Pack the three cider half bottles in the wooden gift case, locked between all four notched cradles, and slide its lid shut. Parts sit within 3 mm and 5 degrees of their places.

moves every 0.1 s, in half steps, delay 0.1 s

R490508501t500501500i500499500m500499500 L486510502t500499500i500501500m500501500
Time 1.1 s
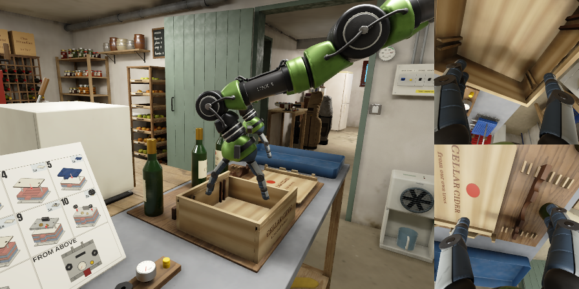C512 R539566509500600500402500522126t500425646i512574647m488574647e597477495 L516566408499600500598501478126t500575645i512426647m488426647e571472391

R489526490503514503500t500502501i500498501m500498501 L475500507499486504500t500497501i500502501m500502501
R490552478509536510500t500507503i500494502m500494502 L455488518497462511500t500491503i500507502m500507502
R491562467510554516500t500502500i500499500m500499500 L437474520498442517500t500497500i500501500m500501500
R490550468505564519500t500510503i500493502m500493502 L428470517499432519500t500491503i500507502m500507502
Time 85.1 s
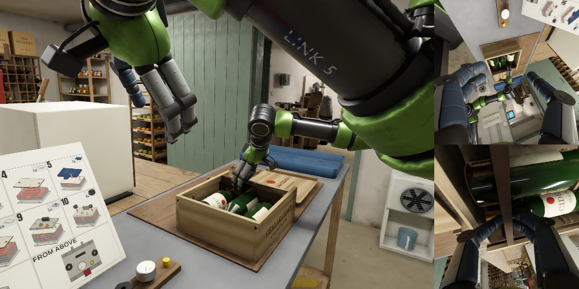C512 R522576446461592505445481419007t500487645i512511646m488512646e618522409 L481507335508580560429462559070t500544645i512457647m488457647e565509296

R498510500497500490500
R498512500495500491500
R498512500495500491500
R500508500497500492500
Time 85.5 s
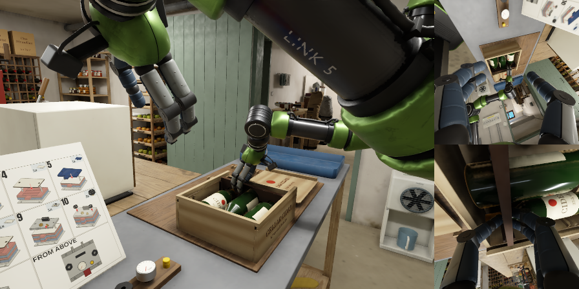C512 R522577446465594504444482419007t500487645i512511646m488512646e615522410 L481507335508580560429462559070t500544645i512457647m488457647e565509296

hold
hold
hold
R500502498505502493500t500511496i500490496m500490496
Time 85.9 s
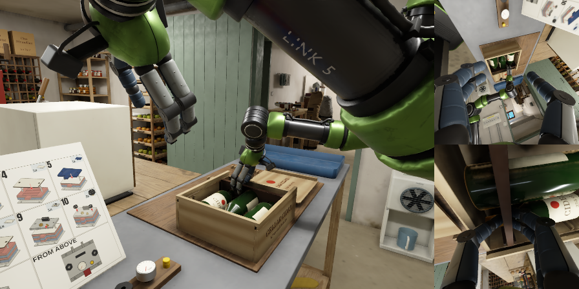C512 R522579446469595502443483419007t500487645i512511646m488512646e613521410 L481507335508580560429462559070t500544645i512457647m488457647e565509296

R500504498511504489500t500508497i500492497m500492497
R500506496511504487500t500506498i500494498m500494498
R500508498507502489500t500505498i500495498m500495498
R500506498503502492500t500504498i500496498m500496498
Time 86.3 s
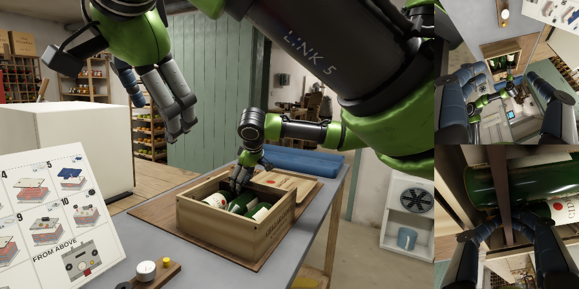C512 R521579446474596507442490419008t500486645i512511646m488512646e611521411 L481507335508580560428462559070t500544645i512457647m488457647e565509296

R502506500t500503499m500497499
Ri500498499
Rm500498500
hold
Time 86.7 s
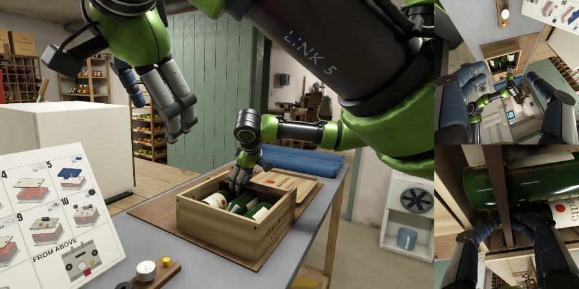C512 R521580446477597509441493420009t500485645i512511646m488512646e609521411 L481507335508580560429462559070t500544645i512457647m488457647e566509296

Rt500502500i500499500m500499500
Rt500501500
Rt500499500i500501500m500500499
Rt500498500i500502500m500502500
Rt500496500i500503500m500504500
Ri500504500m500504500
Rt500496500i500503500
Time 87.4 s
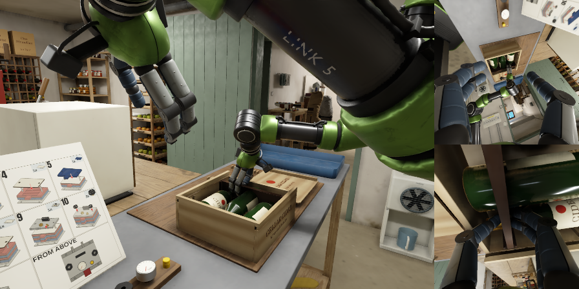C512 R521580446477597509441493420013t500483646i512514646m488515646e609521411 L481507335508580560428462559070t500544645i512457647m488457647e565509296

Rt500496500m500503500
Rt500496500m500501500
Rt500496500
R504494502
R504464504t500496501
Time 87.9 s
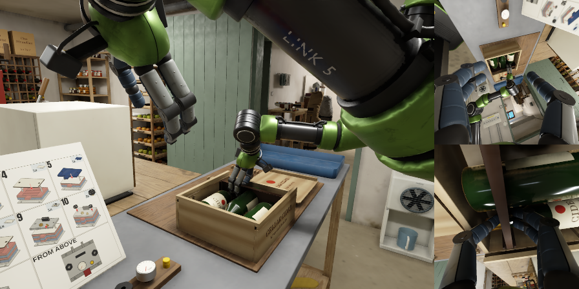C512 R521580446477597509441494420018t500482645i512516646m488517646e608521411 L481507335508580560428462559070t500544645i512457647m488457647e566509296

R504432504498500500500t500497500i500501500m500501500
R507416509490498501500t500501500i500502500
R517424522478496499500t500503500i500501500m500499500
R541456556460494499500t500502500i500498500
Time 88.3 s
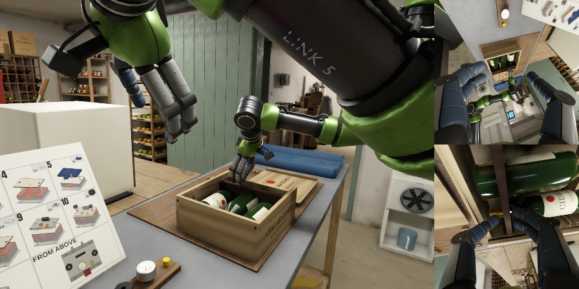C512 R522570447477597506441491420021t500479645i512517646m488518646e609521411 L481507335508580560429462559070t500544645i512457647m488457647e566509296

R564492587443494498500t500502500i500499500
R571528593438492501500t500502500i500498500
R561546578442492503500t500501500i500501500
R540540550460494503500t500502500i500498500m500499500
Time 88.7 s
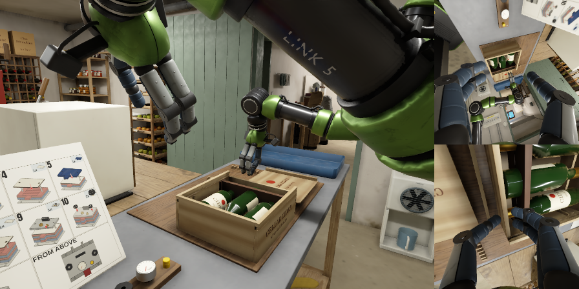C512 R532569460478594473444465425017t500482645i512516646m488517646e608521416 L481507335508580560429462559070t500544645i512457647m488457647e566509296

R521524526478498502500t500500501i500501500m500500501
R509510509
R506502499498500500500t500499500
hold
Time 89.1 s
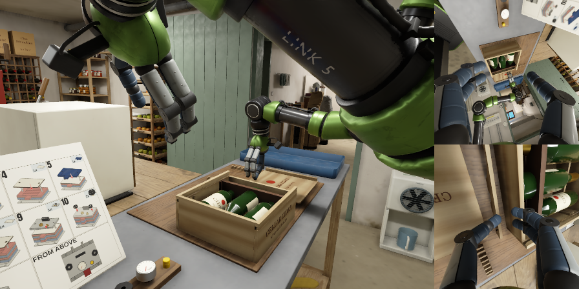C512 R535574464478588459446454430017t500482646i512516646m488517647e606520420 L481507336508580560428462559070t500544645i512457647m488457647e566509296

R502498498
hold
R502504500
R502522500
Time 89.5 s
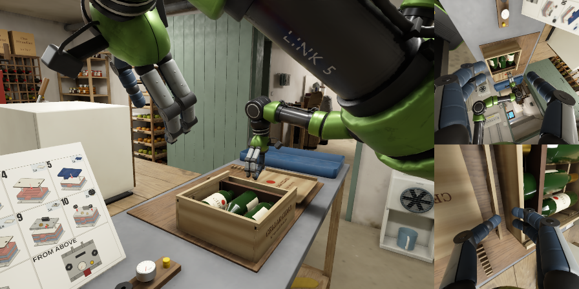C512 R536573464478589459446454429018t500482645i512517646m488517647e606520420 L481507335508580560429462559070t500544645i512457647m488457647e566509296

R502542498502500500500
R500556498
R500558498
R502552500502500500500
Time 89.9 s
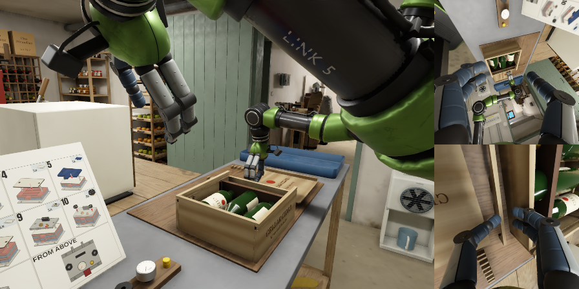C512 R535581464478589459446454429018t500482645i512517646m488517647e606520420 L481507335508580560429462559070t500544645i512457647m488457647e566509296

R502544500t500504500i500497500m500495499
R502530500t500505500i500496500m500494499
R502518500i500496500m500495500
R502508500t500505500i500496500m500495500
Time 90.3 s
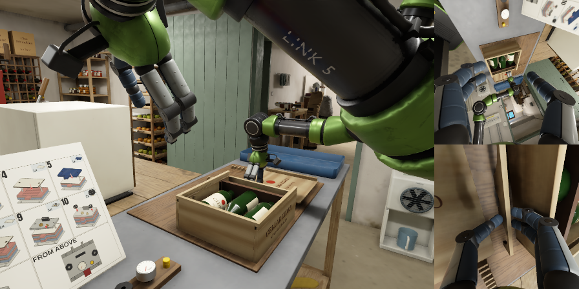C512 R535588464478589460446455429010t500485645i512514646m488513646e605520421 L481507335508580560429462559070t500544645i512457647m488457647e566509296

Rt500505500i500496500m500496500
R502500498t500499500i500495500m500498500
Rt500502499i500498499m500497499
R502500498t500508496i500495497m500493497
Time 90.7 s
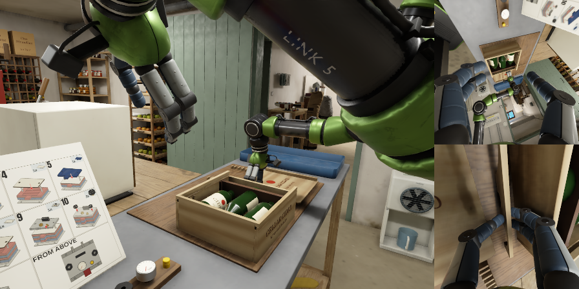C512 R535589464478589460446455429006t500487646i512511647m488511647e605520421 L481507335508580560429462559070t500544645i512457647m488457647e566509296

Rt500515494i500492496m500490496
Rt500515493i500491496m500489495
R502494500
R502470500i500490496
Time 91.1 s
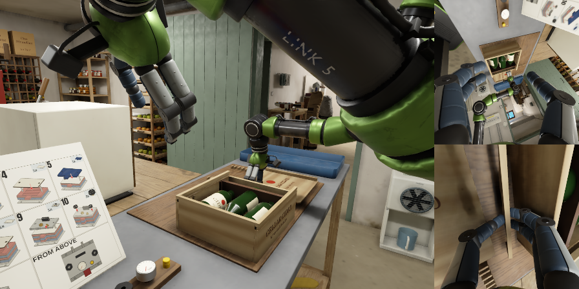C512 R535589464478589460446455429003t500490645i512510646m488509646e605520421 L481507335508580560428462559070t500544645i512457647m488457647e566509296

R504440502498500500500t500513494
R507404511492502503500
R512382519487508508500
R510380515484526518500
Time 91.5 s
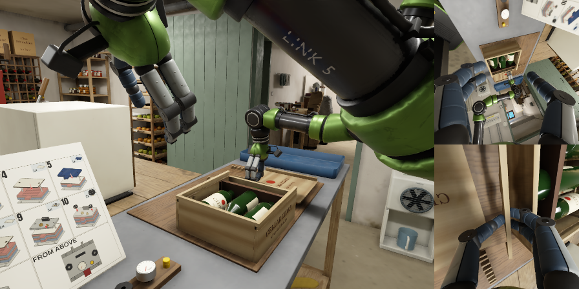C512 R536578465477588458446453430003t500490645i512510646m488509646e606520421 L481507335508580560429462559070t500544645i512457647m488457647e566509296

R504396500483546528500
R495426474483566530500
R486456449483578526500
R478478434482584518500
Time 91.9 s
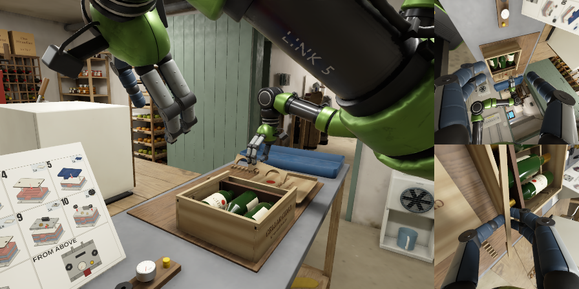C512 R535561464452579461437438453003t500490645i512510646m488509646e610521419 L481507336508580560429462559070t500544645i512457647m488457647e566509296

R474488427481586512500
R471492423478588504500
R471494423476588501500
R471494423473586497500
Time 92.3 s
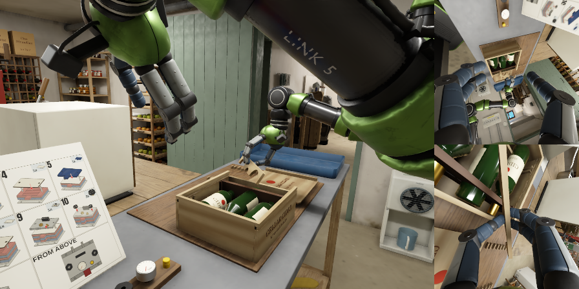C512 R529559452432572484428431497003t500490645i512510646m488509646e621522409 L481507335508580560428462559070t500544645i512457647m488457647e565509296

R471492425471586493500
R471490425469584489500
R473490425466584488500
R475488424466584484500
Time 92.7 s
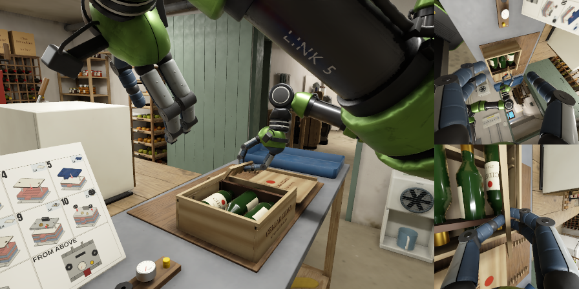C512 R524558439434574508436438545003t500490645i512510646m488509646e626522406 L481507335508580560429462559070t500544645i512457647m488457647e565509296

R476488426466582482500
R476490426464582480500
R476492428464580480500
R478494428464580480500
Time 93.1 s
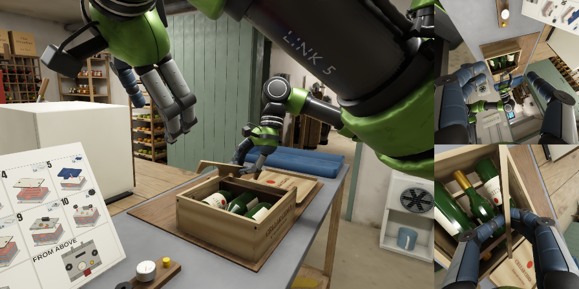C512 R519556426450584522463457583003t500490645i512510646m488509646e623522408 L481507335508580560429462559070t500544645i512457647m488457647e565509296

R478496430464580480500
R480500432462580480500
R483502436462580480500
R485508439461580478500
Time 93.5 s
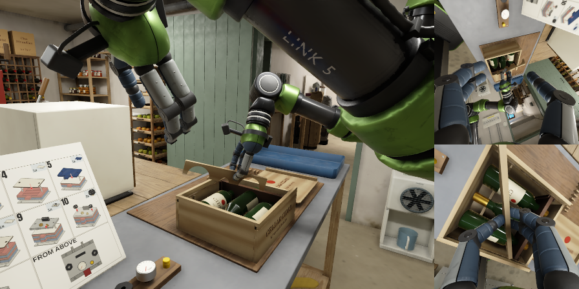C512 R515556414472594521504480598003t500490645i512510646m488509646e616522409 L481507335508580560429462559070t500544645i512457647m488457647e565509296

R490512445464578480500
R493516458468568484500
R499516474474556487500
R503512488483536492500
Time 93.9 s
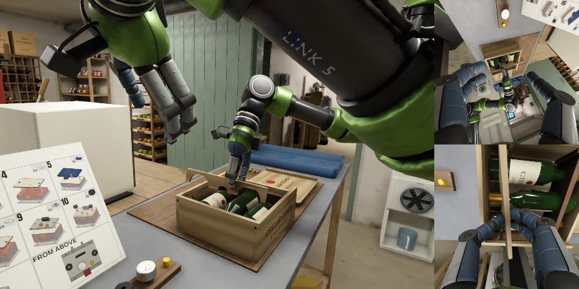C512 R514559404491599509546496589003t500490645i512510646m488509646e611521409 L481507335508580560428462559070t500544645i512457647m488457647e566509296

R504508496492520497500
hold
R502500500498504500500
hold
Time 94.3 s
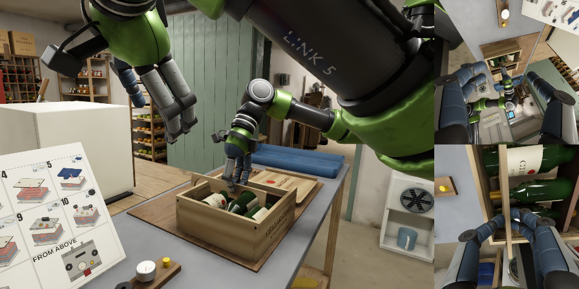C512 R514560403494600504557500582003t500490645i512510646m488509646e612521409 L481507335508580560429462559070t500544645i512457647m488457647e566509296

R502498500500500500500
hold
R502498500502500500500
R502500498512498501500
R504500496524498501500
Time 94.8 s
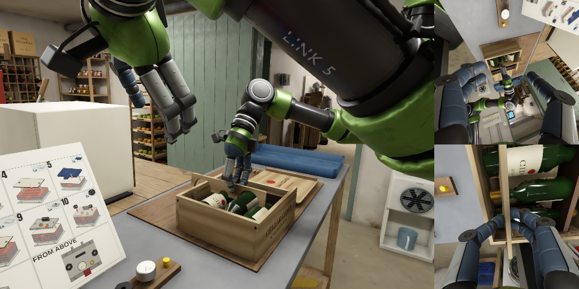C512 R514560403495600504557500582003t500490645i512510646m488509646e612521409 L481507335508580560428462559070t500544645i512457647m488457647e566509296

R503502494532496500500
R503504492534498500500
R503514494524498499500
R502524498
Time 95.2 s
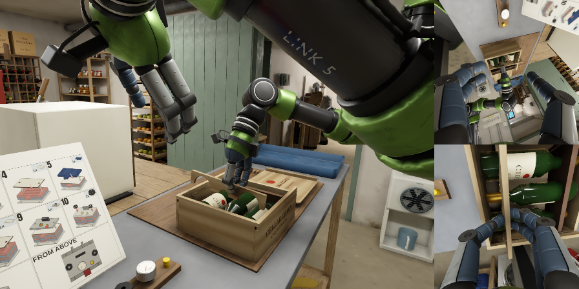C512 R514561403494598520556486582003t500490645i512510646m488509646e612521408 L481507335508580560429462559070t500544645i512457647m488457647e566509296

R502532502
R504532502
R506522499
R508512497
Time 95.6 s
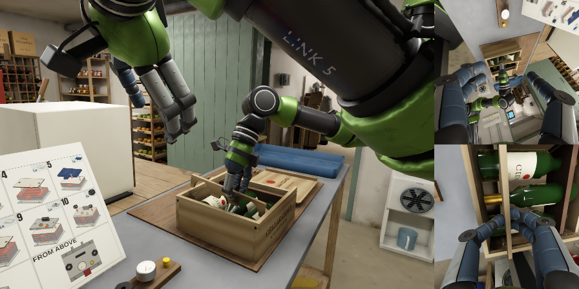C512 R514566402495596526556481581003t500490645i512510646m488509646e612521408 L481507335508580560428462559070t500544645i512457647m488457647e566509296

R504506498496500496500
R502506498493500493500
R500510500490500487500
R500514502490500487500
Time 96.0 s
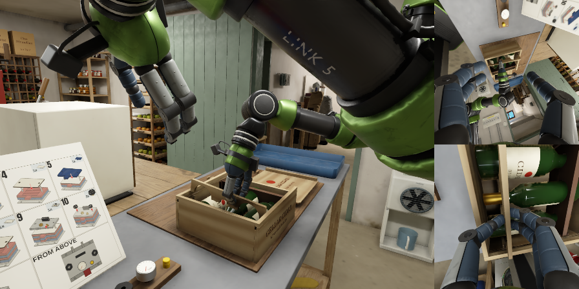C512 R514568402496597524555482581003t500490645i512510646m488509646e612521408 L481507335508580560429462559070t500544645i512457647m488457647e565509296

R500522502493500489500
R500526502495500493500
R502526502
R502522502498500498500
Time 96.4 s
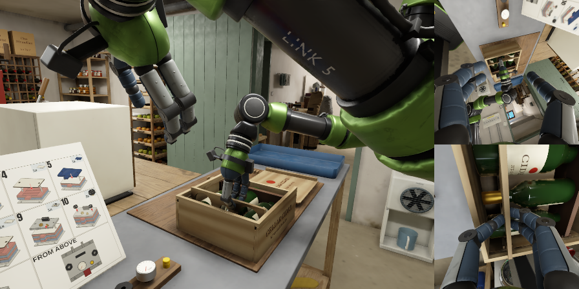C512 R514571402503598519554482582002t500490645i512510646m488509646e608521408 L481507335508580560428462559070t500544645i512457647m488457647e566509296

R502514500
hold
hold
hold
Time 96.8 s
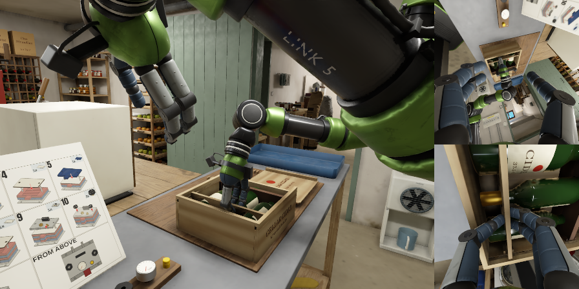C512 R514574403504598519554482582002t500490645i512510646m488509646e608521408 L481507335508580560428462559070t500544645i512457647m488457647e566509296

R504504502489500507500t500510496i500492497m500490496
R504508504477498513500t500508497i500494498m500492497
R505510506470498518500t500506498i500496499m500494498
R505512506468498520500t500505498i500497499m500495498
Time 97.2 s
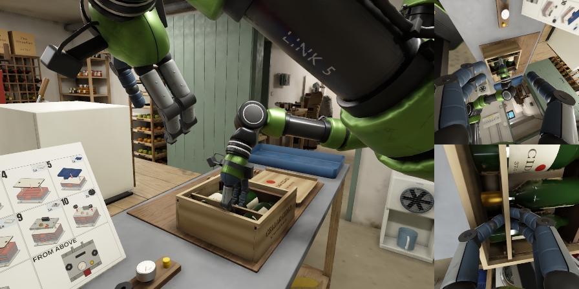C512 R514575403501599513554489583003t500489645i512510646m488509646e610521409 L481507335508580560429462559070t500544645i512457647m488457647e566509296

R504516504478500517500t500504498m500496498
R504518502489500511500t500503499i500498500m500497499
Rt500503499i500499500
R502506500t500503499
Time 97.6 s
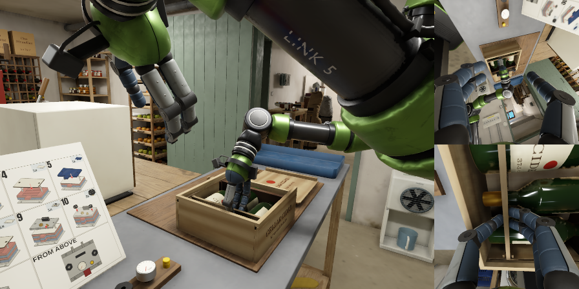C512 R514578403491600499554506584004t500488645i512511646m488509646e615522409 L481507335508580560429462559070t500544645i512457647m488457647e566509296

Rm500498499
Rt500502499
hold
Ri500499500m500498500
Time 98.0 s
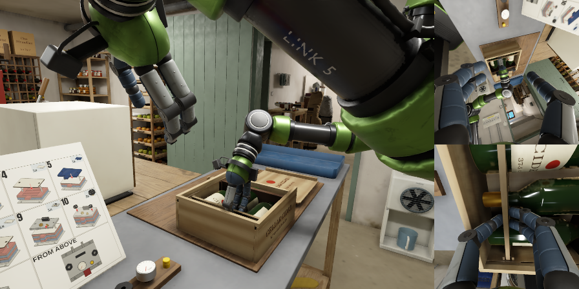C512 R514578403490599498553507584005t500488645i512511646m488510646e615522409 L481507335508580560428462559070t500544645i512457647m488457647e565509296

Rt500501500m500499500
Rt500499500i500501500m500501500
Rt500498500i500502500m500502500
Rt500497500i500504500m500504500
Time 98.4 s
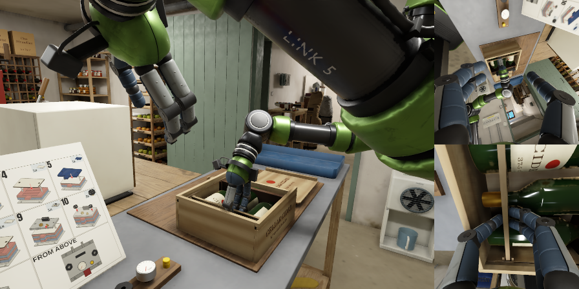C512 R514579403490600499553506584006t500487645i512512647m488510646e615522409 L481507335508580560429462559070t500544645i512457647m488457647e565509296

Rt500497500i500504500
hold
Rt500498500i500501500
R502492500
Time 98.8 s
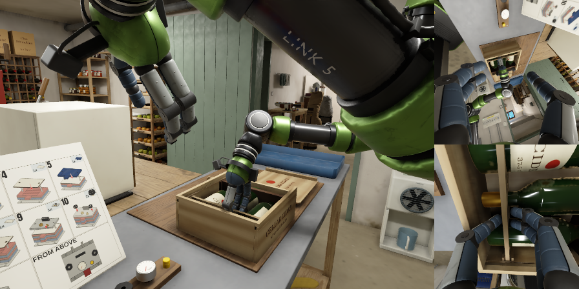C512 R514579403490600499553506584012t500485645i512515647m488514646e615522409 L481507335508580560429462559070t500544645i512457647m488457647e565509296

R502462498
R502430500502498502500t500498500i500501500m500502500
R505420506507486505500t500499500
R512434515515472508500t500498500i500502500m500503500
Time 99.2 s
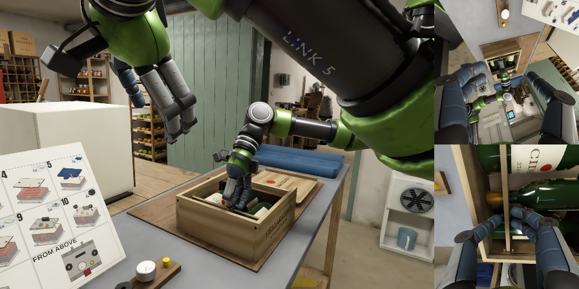C512 R514571403490599499553506585015t500483645i512516647m488515646e615522409 L481507335508580560428462559070t500544645i512457647m488457647e565509296

R522460536526454513500
R533482561534440516500t500498500i500503500m500503500
R544494584540432518500i500502500
R554498601542428517500t500498500i500503500m500503500
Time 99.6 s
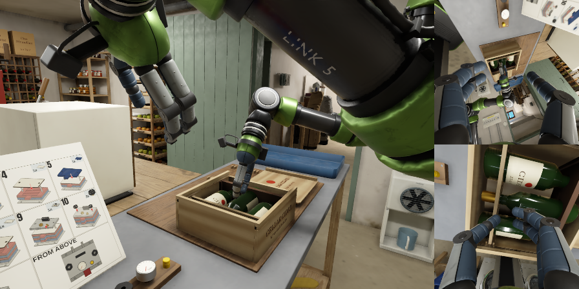C512 R518565411480597511526495596019t500481645i512518647m488518646e618522409 L481507335508580560429462559070t500544645i512457647m488457647e566509296

R559496612542428517500t500498500
R564498618544428517500t500497500i500503500m500503500
R566498621544428515500i500502500
R568500623544426513500t500498500
